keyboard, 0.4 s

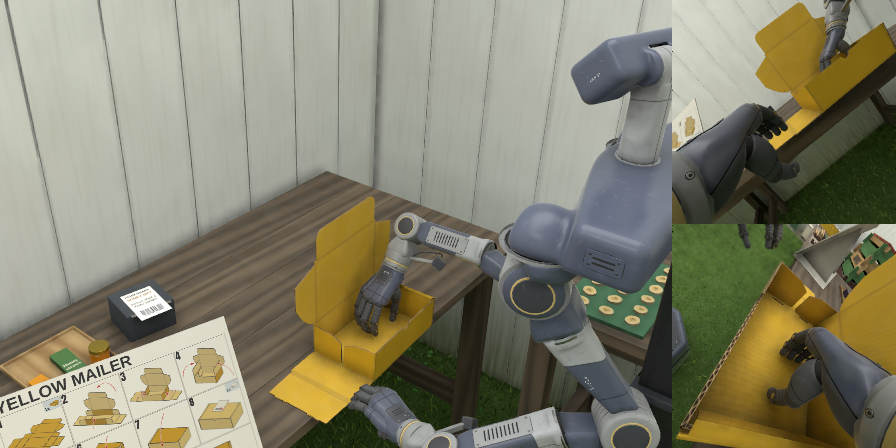R 115 1087 1419, -1 100 0, -68 -1 -74, 56, tips 16 9 124, 22 80 125, 4 81 125, -13 82 122, -28 85 109. L 83 1075 1102, -35 77 53, 43 64 -64, 55, tips 15 -12 124, 21 -82 125, 4 -82 125, -13 -83 122, -28 -85 109. Base. Camera 1904, 0 50 87, 100 0 0

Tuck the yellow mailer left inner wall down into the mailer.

R> x2 thumb -1 2 0 index -1 2 0 L> a28 f60 w11 i1 q5
